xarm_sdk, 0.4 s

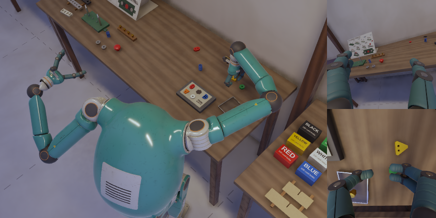R 541 -253 57, -1 0 -100, 92 -39 -1, 32, tips 0 -25 130, 12 24 131, -12 23 131. L 262 499 221, 96 -27 -7, -27 -89 -36, 126, tips 0 75 145, 12 -74 147, -12 -74 147. Base. Camera -547 -493 1445, 48 30 -82, 41 -91 -10
right.set_servo_cartesian([540.5, -252.8, 56.8, -179.3, 0.1, 67.2])
right.set_gripper_position(215)
right.move_thumb(0.0, -25.2, 130.0)
right.move_index(11.5, 24.1, 131.0)
right.move_middle(-11.5, 23.5, 130.6)
left.set_servo_cartesian([262.4, 499.1, 220.9, -101.0, -68.8, -95.2])
left.set_gripper_position(850)
left.move_thumb(0.0, 75.2, 145.4)
left.move_index(11.5, -74.1, 146.5)
left.move_middle(-11.5, -74.1, 146.5)
base.move(0.0, 0.0, 0.0)

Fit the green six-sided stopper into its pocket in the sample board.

right.set_servo_cartesian([562.7, -292.5, 31.0, -179.6, 0.3, 67.2])
right.set_gripper_position(212)
right.move_thumb(0.0, -25.6, 129.6)
right.move_index(11.5, 23.6, 130.9)
right.move_middle(-11.5, 23.3, 130.5)
left.set_servo_cartesian([262.4, 499.3, 220.8, -101.0, -68.8, -95.1])
base.move(-0.1, -0.1, 0.0)
